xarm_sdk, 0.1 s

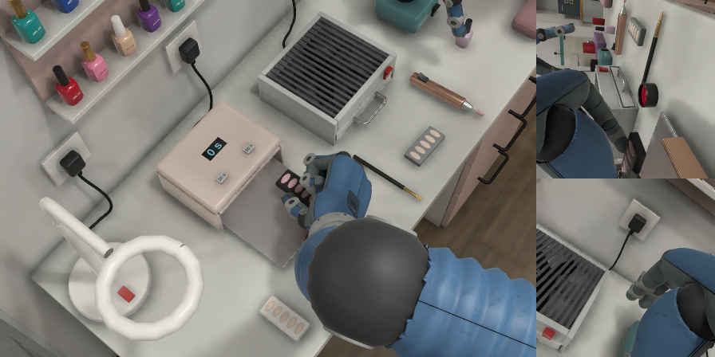R 767 -262 930, 0 0 -100, 100 0 0, 154, tips 26 -17 196, 37 167 199, 7 168 200, -22 168 194. L 733 167 838, 77 -2 -64, 0 100 -3, 18, tips 26 -45 198, 28 -105 200, 11 -72 101, -18 -69 90. Camera 368 609 1978, 33 -33 -88, -78 -63 -6
right.set_servo_cartesian([767.3, -262.2, 930.4, 180.0, 0.0, 90.1])
right.set_gripper_position(850)
right.move_thumb(26.4, -17.3, 196.4)
right.move_index(37.1, 167.0, 198.5)
right.move_middle(7.0, 167.8, 199.6)
right.move_ring(-22.0, 168.4, 193.7)
left.set_servo_cartesian([733.4, 166.6, 837.7, -177.1, 49.9, -177.8])
left.set_gripper_position(99)
left.move_thumb(25.8, -44.7, 197.6)
left.move_index(28.0, -105.3, 200.0)
left.move_middle(11.3, -71.5, 101.5)
left.move_ring(-18.4, -68.6, 89.9)

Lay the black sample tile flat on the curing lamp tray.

right.set_servo_cartesian([767.2, -262.1, 930.1, 180.0, 0.0, 90.1])
right.move_thumb(26.3, -17.3, 196.4)
right.move_ring(-22.1, 168.4, 193.7)
left.set_servo_cartesian([751.2, 209.0, 831.8, -177.5, 49.9, -177.6])
left.set_gripper_position(17)
left.move_thumb(26.1, -54.5, 195.6)
left.move_index(29.3, -95.7, 198.1)
left.move_middle(11.3, -71.6, 101.4)
left.move_ring(-18.4, -68.7, 90.7)
